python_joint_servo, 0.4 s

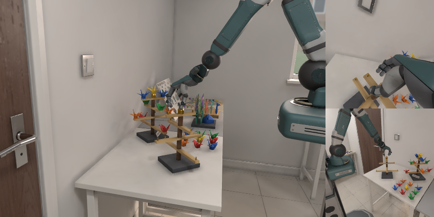R joints -6 18 129 -7 24, 554 78 276, 7 25 -97, 98 -22 2, 42, tips 15 18 124, 24 75 125, 6 75 125. Torso joints 715. Base. Camera 108 1005 506, 47 -85 -23, -87 -49 3
arm.servo_j([-0.102, 0.322, 2.244, -0.130, 0.411])
arm.gripper.move(0.042)
arm.move_thumb(0.015, 0.018, 0.124)
arm.move_index(0.024, 0.075, 0.125)
arm.move_middle(0.006, 0.075, 0.125)
torso.move(0.715)
base.move(0.000, 0.000, 0.000)

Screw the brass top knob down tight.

arm.servo_j([-0.127, 0.264, 2.266, -0.110, -0.091])
arm.gripper.move(0.041)
arm.move_index(0.024, 0.074, 0.125)
